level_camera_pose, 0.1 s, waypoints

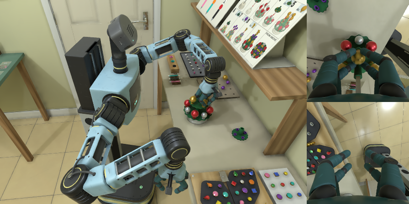R 56 664 339, 0 100 0, -98 0 19, 32, tips 19 -24 131, 19 24 131, -19 23 131, -19 -24 131. L 258 667 774, -2 100 7, -94 0 -34, 8, tips 19 12 129, 19 -12 129, -19 -11 128, -19 14 130. Base. Camera 1601, 0 65 76, 100 0 0
R514666335500600500402500519032t500500500i500500500m500500500r500500500 L564667444498600507406500466008t500500500i500500500m500500500r500500500 B500500500

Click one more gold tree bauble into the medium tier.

R514666335500600500402500519031t500501500 L564667444498600507406500466027t499510503i500489502m500489503r500508501
